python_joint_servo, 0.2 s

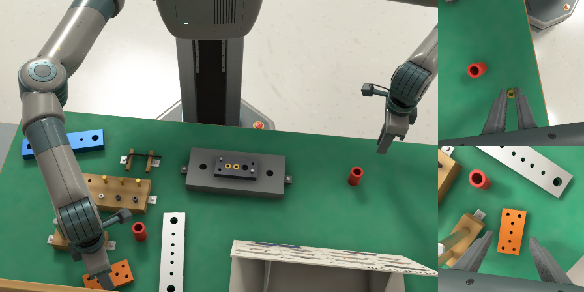R joints 95 22 -104 48 -79 84 -86, 800 -258 916, 0 0 -100, 93 36 0, 76. L joints 107 76 -107 118 -87 87 -62, 479 453 934, 1 0 -100, -97 23 0, 17. Torso joints 664. Base. Camera 1268 0 2117, -56 1 -83, 2 100 0
right.servo_j([1.655, 0.386, -1.812, 0.842, -1.377, 1.464, -1.499])
right.gripper.move(0.076)
left.servo_j([1.867, 1.332, -1.874, 2.063, -1.526, 1.521, -1.083])
left.gripper.move(0.017)
torso.move(0.664)
base.move(0.000, 0.000, 0.000)

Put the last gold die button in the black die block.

right.servo_j([1.655, 0.386, -1.812, 0.843, -1.377, 1.464, -1.499])
left.servo_j([1.876, 1.207, -1.834, 2.126, -1.478, 1.533, -0.915])
left.gripper.move(0.000)
